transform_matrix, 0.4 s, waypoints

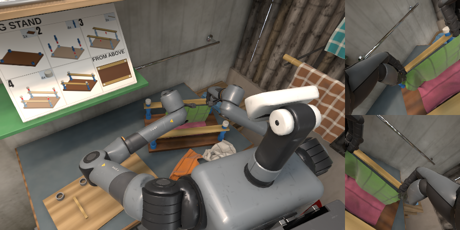R 562 -197 990, 19 -2 -98, 98 -10 19, 0, tips 15 39 122, 24 49 125, 6 49 124, -13 48 121. L 595 -4 988, 19 -5 -98, -95 25 -19, 0, tips 17 -47 122, 25 -59 124, 6 -55 125, -13 -51 121. Base. Camera -119 312 1730, 64 -30 -71, -36 -93 7
right matrix: 0.106 0.976 0.193 0.562 0.994 -0.103 -0.024 -0.197 -0.004 0.194 -0.981 0.990; gripper: 0.000; thumb: 0.015 0.039 0.122; index: 0.024 0.049 0.125; middle: 0.006 0.049 0.124; ring: -0.013 0.048 0.121
left matrix: -0.260 -0.948 0.185 0.595 -0.966 0.255 -0.050 -0.004 0.000 -0.192 -0.981 0.988; gripper: 0.000; thumb: 0.017 -0.047 0.122; index: 0.025 -0.059 0.124; middle: 0.006 -0.055 0.125; ring: -0.013 -0.051 0.121
base: 0.000 0.000 0.000

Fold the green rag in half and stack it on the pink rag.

right matrix: 0.102 0.968 0.227 0.548 0.995 -0.099 -0.025 -0.195 -0.001 0.229 -0.973 0.967; thumb: 0.021 0.065 0.110; index: 0.023 0.031 0.116; middle: 0.006 0.042 0.120
left matrix: -0.271 -0.938 0.215 0.580 -0.963 0.264 -0.061 -0.001 0.001 -0.223 -0.975 0.965; thumb: 0.021 -0.072 0.109; index: 0.023 -0.045 0.119; middle: 0.006 -0.044 0.121
base: 0.000 0.000 -0.001
